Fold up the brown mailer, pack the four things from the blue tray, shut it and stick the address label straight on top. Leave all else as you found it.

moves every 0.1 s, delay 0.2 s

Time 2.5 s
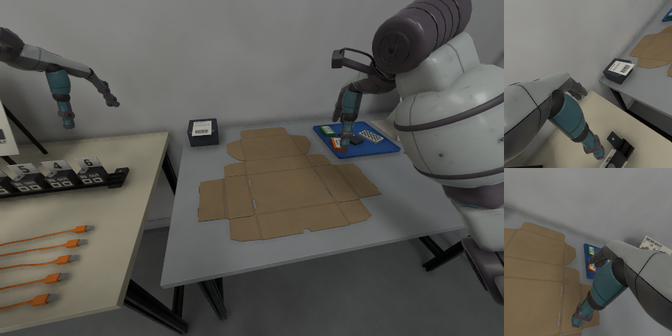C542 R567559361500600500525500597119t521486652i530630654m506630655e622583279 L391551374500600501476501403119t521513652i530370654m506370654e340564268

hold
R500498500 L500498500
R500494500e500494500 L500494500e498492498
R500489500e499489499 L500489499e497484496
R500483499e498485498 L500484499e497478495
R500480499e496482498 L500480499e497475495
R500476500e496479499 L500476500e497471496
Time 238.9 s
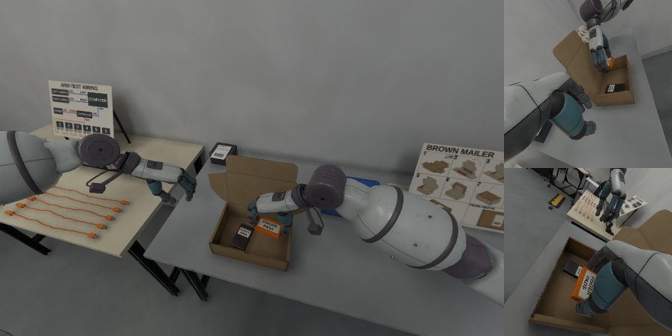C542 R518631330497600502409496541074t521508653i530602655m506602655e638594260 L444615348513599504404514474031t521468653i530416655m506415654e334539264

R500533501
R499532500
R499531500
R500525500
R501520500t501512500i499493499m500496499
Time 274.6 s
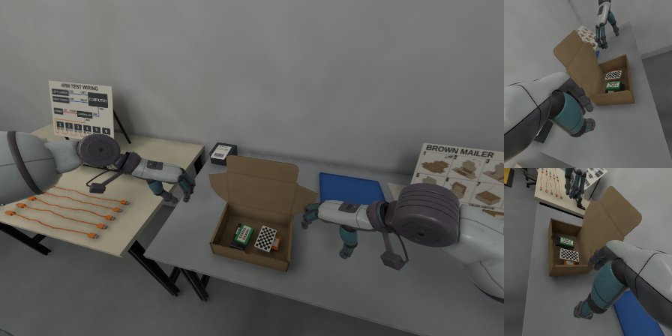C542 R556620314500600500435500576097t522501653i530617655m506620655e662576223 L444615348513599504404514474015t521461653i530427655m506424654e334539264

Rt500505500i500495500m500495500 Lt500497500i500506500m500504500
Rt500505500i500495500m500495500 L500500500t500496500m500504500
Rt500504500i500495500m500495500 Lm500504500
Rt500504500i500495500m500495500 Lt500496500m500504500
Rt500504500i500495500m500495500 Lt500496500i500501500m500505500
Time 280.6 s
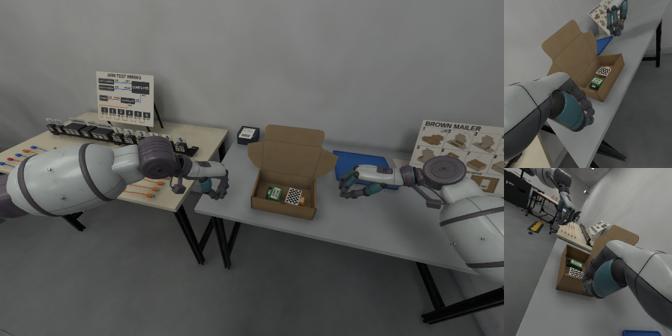C542 R592622361460590516420458543000t521550653i530565655m506563653e638610239 L481619355507600503428507430000t521451653i530436654m506436654e355576293

R513502551507491509500 L554504512500479503500e567543543
R510502549506492507500 L552505511500480503500e569536539
R504502547504494504500 L551505510499480503500e570530535
R493503545 L551508510499481502500e571526530
R483504538500500499500 L545513509500485502500e561521521
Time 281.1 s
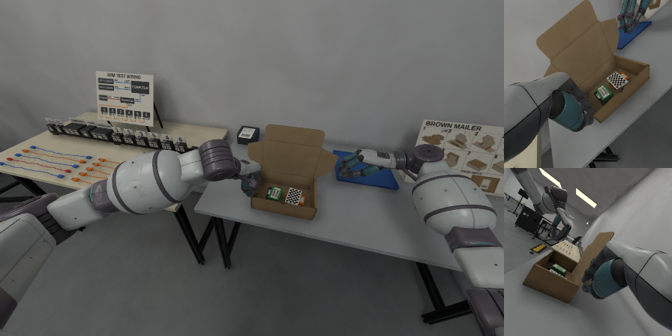C542 R598623389440578517425438522000t521550653i530565654m506563653e623602272 L511622361502600500462501407000t521451653i530436654m506436654e389596313

R476505523 L530520505
R477505510t501503499i500497499 L514521502501498501500
R486503502 L503514500
hold
L500500500
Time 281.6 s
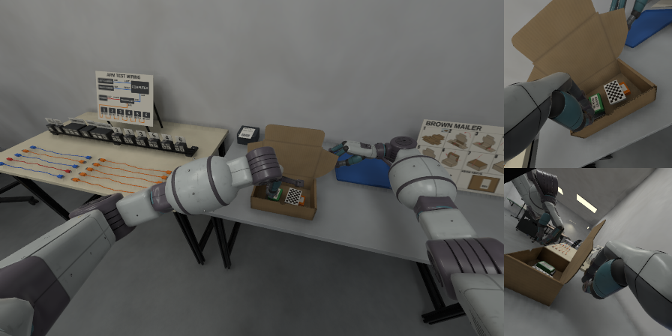C542 R589625400440578517425438522000t521550652i530565654m506563653e614597283 L524630364500600500475500403000t521451653i530436654m506436654e407604318

R501501500t501502500
hold
hold
hold
L500500501
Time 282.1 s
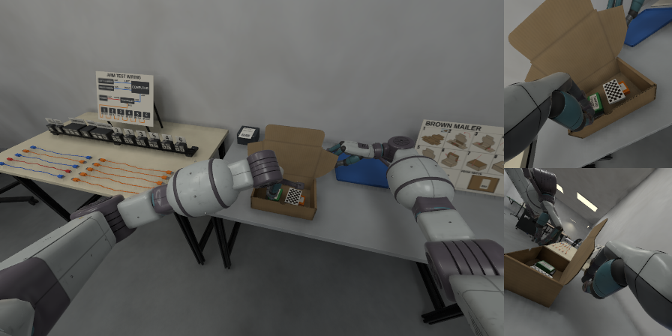C542 R589625400441579517424438522000t521550653i530565654m506563653e615597283 L524630364500600500475500403000t521451653i530436654m506436654e407604318

hold
hold
hold
L499508499
L498515498
R500500497 L498519497
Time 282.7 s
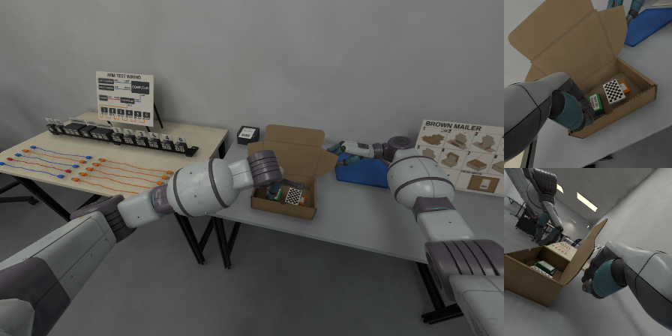C542 R589625400441579517424438522000t521550653i530565654m506563653e615597283 L524631364500600500475500403000t521451653i530436654m506436654e406605317

R501500495 L498517498
R502501493 L499511499i499504500
R501501492 Lt501495499i499505499m500501500
R500502485500501502500
R498502476501504504500
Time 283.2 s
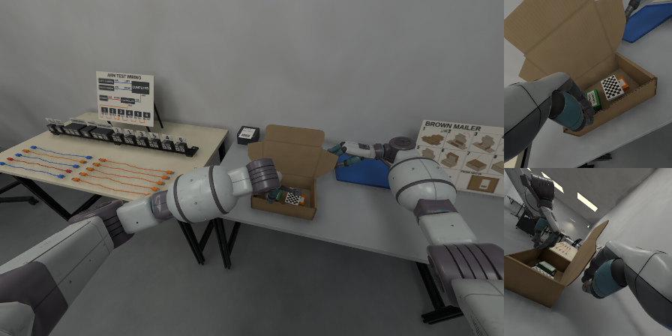C542 R590625398441579518424439522000t521550653i530565654m506563653e616600280 L524636364500600501475501403000t521451653i530436655m506437653e406607316

R495504468502507506500
R491503467503509508500
R487503472503510509500e504537448
R482502479504510510500t500502499i500499500
R477502485504509509500
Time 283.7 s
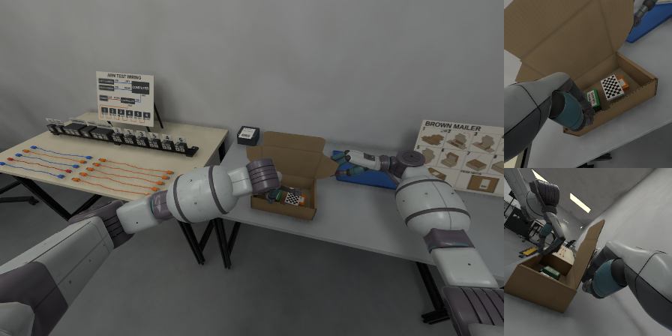C542 R587626385437573527432432528000t521550653i530564654m506563653e621618257 L524636364500600501475501403000t521451653i530437655m506437653e405607316

R472502490503507507500
R469500495502504505500
R467500499
R468500506
R471501513e490502511
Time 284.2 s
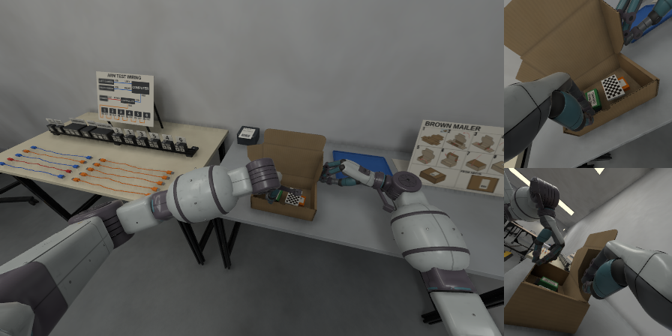C542 R574625379434565538444424532000t521549653i530564654m506562653e615629245 L524636364500600501475501403000t521451653i530437655m506437653e405607316

R479500521
R487501524
R493501517m500501501
R498501505i500498499
R504500489t501503499
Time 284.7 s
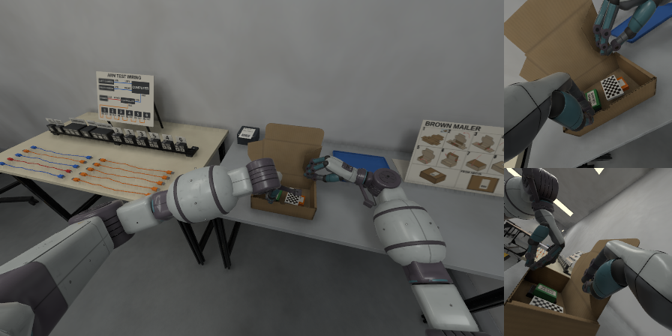C542 R563625387433564538445423532000t521549653i530564655m506562653e610628252 L524636364500600501475501403000t521451653i530437655m506437653e405607316

R509500478
R519501478
R528501485
R534502494
R536502501499499499500
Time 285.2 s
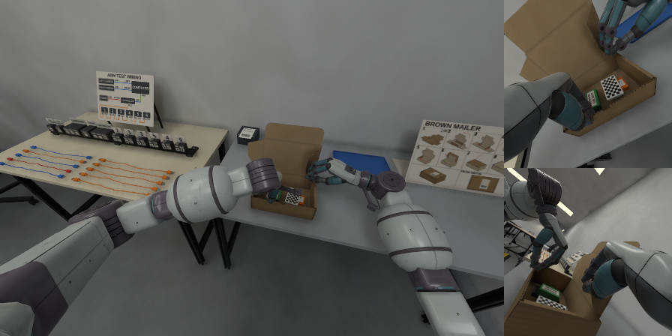C542 R568625380434564539444423532000t521550653i530564654m506563654e615630244 L524636364500600501475501403000t521451653i530437655m506437653e405607316

R532501509498496496500
R526500512497492494500
R515500509497493495500
R506500504
hold
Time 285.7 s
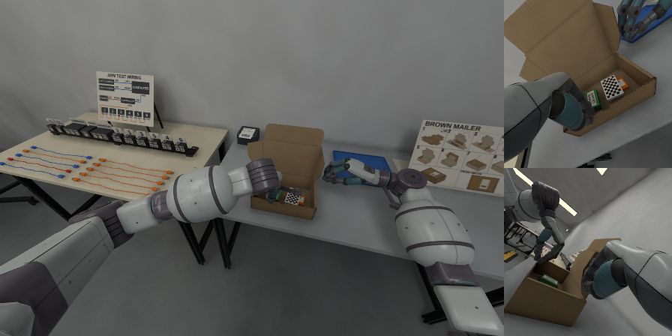C542 R584625381435569532438427529000t521550653i530564654m506563654e620622252 L524636364500600501475501403000t521451653i530437655m506437653e405607315

hold
hold
hold
R500502502
hold
hold
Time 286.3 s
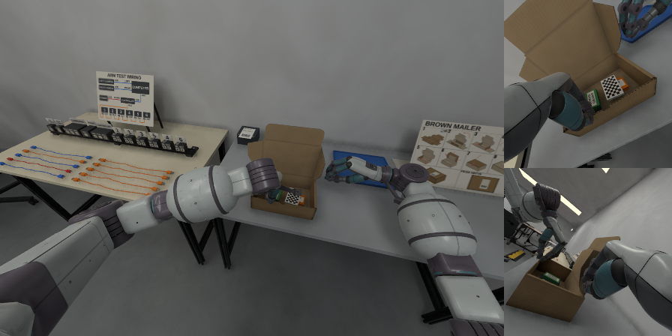C542 R585626381435570531437428530000t521550653i530564654m506563654e620621252 L524636364500600501475501403000t521451653i530437655m506437653e406607316

hold
L496489501e495491504
L490471504500503499500
L480468509503510495500i500503499
R499500498499502500500 L471480511504518492500t501495498i500504498
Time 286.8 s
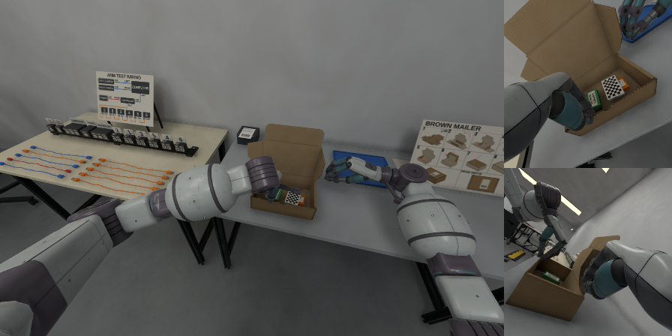C542 R584626381435569531437428530000t521550653i530564654m506563654e620621252 L522631364501600501474501404000t521450653i530437655m506437654e403603316

R497499486494509497500e514505472 L464489514505522490500t502493498m500501500
R496498475489517495500e526506448 L462492515505523489500i500505498
R496498467488521494500e531501439 L463495514506523489500t502492498i500506498
R495497466488522494500 L464495514506523489500t502491497i499507497m500502499
R492497470488521494500 L465496516505522490500t501494498i499505498m500501499
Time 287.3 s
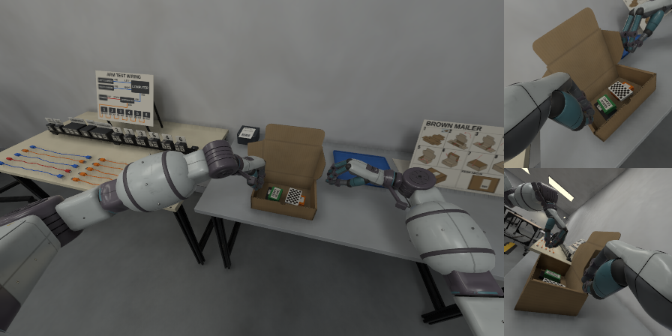C542 R584626371449579534442439555000t521550653i530564654m506563654e629622235 L504624372519598507438518423000t521449653i530436655m506438654e374591305

R489498473489520495500 L466498517504521490500t501499500i500502499m500499500
R485499479490518496500 L471499519504519490500t501500500i500501500
R482499484491516496500 L476498521504517491500
R480499488491515496500 L480498522504516492500t501499499i500502499
R477500491490515496500 L485499527504516492500e511520502
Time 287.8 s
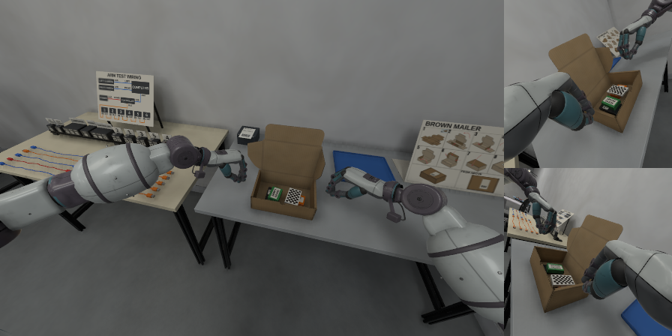C542 R578625360466589532459456580000t521550653i530564654m506563654e641615218 L491622381535594506421533449000t520450653i530435655m506437654e360578297

R474500496489517495500 L490501531504518492500e523533508
R470499500488519494500 L495502534505520491500e535535518
R468499502488521493500 L501501538505522491500e546530528
R467499502487522493500 L506501539505523491500e557524537
R467500502486522493500 L510502539506523491500e564515543
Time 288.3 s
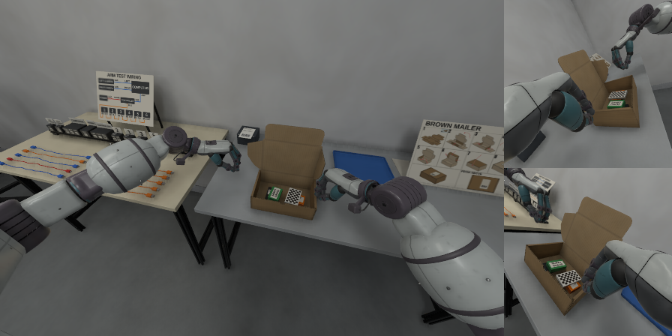C542 R563625358485597520489478597000t521550653i530564654m506563654e630623228 L487621398551586499415551485000t520450652i530436654m506437654e373592303

R468500503486521493500 L511502539506521491500e566504545
R469503502487520493500 L512502538504518493500
R473507501489517494500 L515501535503514496500t501498500i499502499
R480515501493511495500 L525502532502508499500
R489520500496505497500 L533505525
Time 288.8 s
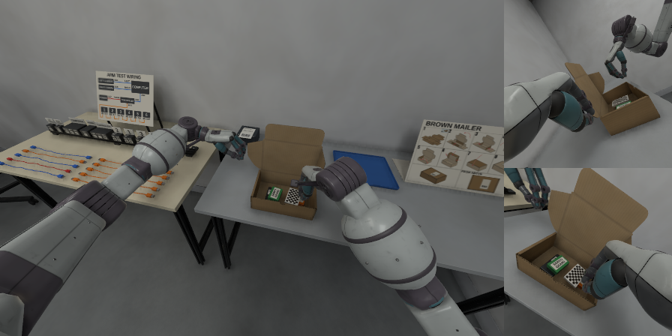C542 R550626358497600503520497598000t521550653i530564654m506563654e609629252 L493621415562578488423563514000t520450652i530436654m506437654e407593325

R496515499 L535506511
R499505499 L528505499
L515503496
hold
hold
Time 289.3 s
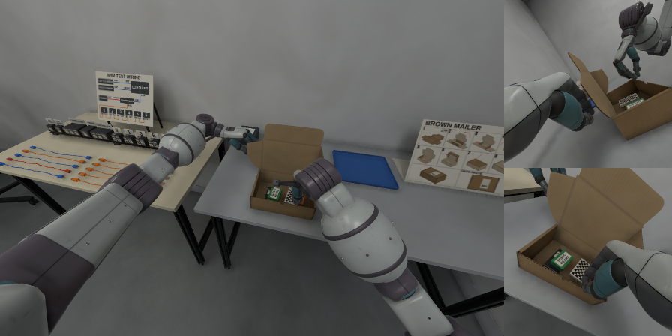C542 R547632358500600500525500597000t521550653i530564654m506563654e605631253 L506623421561578487423562516000t520450653i529435654m506437654e423590332

hold
hold
hold
R500499499 L501500500
R501499499
